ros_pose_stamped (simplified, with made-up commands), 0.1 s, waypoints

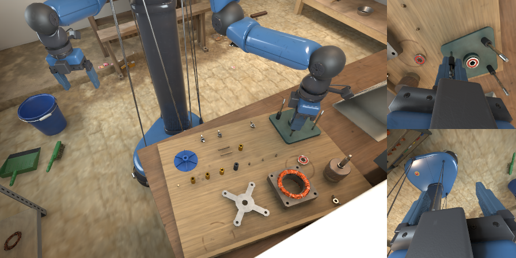R 215 -245 159, 0 0 -100, 0 -100 0, 94. L 386 453 88, 0 0 -100, -95 31 0, 13. Base. Camera 812 155 635, -62 -3 -79, 3 100 -6
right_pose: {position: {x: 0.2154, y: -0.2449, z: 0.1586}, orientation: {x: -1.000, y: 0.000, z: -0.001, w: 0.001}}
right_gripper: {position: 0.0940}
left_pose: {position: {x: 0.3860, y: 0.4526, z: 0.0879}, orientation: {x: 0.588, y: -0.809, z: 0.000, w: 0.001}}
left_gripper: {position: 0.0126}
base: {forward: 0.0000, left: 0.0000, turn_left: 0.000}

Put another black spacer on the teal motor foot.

right_pose: {position: {x: 0.2153, y: -0.2447, z: 0.1588}, orientation: {x: -1.000, y: 0.000, z: 0.000, w: 0.000}}
left_pose: {position: {x: 0.3864, y: 0.4528, z: 0.0545}, orientation: {x: 0.589, y: -0.808, z: 0.002, w: -0.003}}
left_gripper: {position: 0.0080}
base: {forward: -0.0002, left: 0.0001, turn_left: 0.000}
